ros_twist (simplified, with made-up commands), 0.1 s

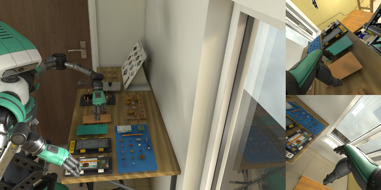R 322 -435 1029, 0 0 -100, 100 0 0, 96, tips 15 -12 123, 21 106 124, 4 106 125, -13 107 122, -28 104 102. L 435 144 900, 0 -1 -100, -6 100 -1, 83, tips 15 2 124, 24 -96 125, 6 -96 126, -10 -40 66, -21 -39 60. Base. Camera 507 -1190 1761, 13 87 -48, 99 -13 3

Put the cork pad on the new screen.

right_twist: {linear: {x: 0.000, y: 0.000, z: 0.000}, angular: {x: 0.00, y: 0.00, z: 0.00}}
right_gripper: {position: 0.096}
right_thumb: {thumb_x: 0.000, thumb_y: 0.000, thumb_z: 0.000}
right_index: {index_x: 0.000, index_y: 0.000, index_z: 0.000}
right_middle: {middle_x: 0.000, middle_y: 0.000, middle_z: 0.000}
right_ring: {ring_x: 0.000, ring_y: 0.000, ring_z: 0.000}
right_little: {little_x: 0.000, little_y: 0.000, little_z: 0.000}
left_twist: {linear: {x: -0.009, y: 0.000, z: -0.054}, angular: {x: 0.00, y: 0.00, z: 0.00}}
left_gripper: {position: 0.083}
left_thumb: {thumb_x: 0.000, thumb_y: 0.000, thumb_z: 0.000}
left_index: {index_x: 0.000, index_y: 0.000, index_z: 0.000}
left_middle: {middle_x: 0.000, middle_y: 0.000, middle_z: 0.000}
left_ring: {ring_x: 0.000, ring_y: 0.000, ring_z: 0.000}
left_little: {little_x: 0.000, little_y: 0.000, little_z: 0.000}
cmd_vel: {linear: {x: 0.000, y: 0.000}, angular: {z: 0.00}}
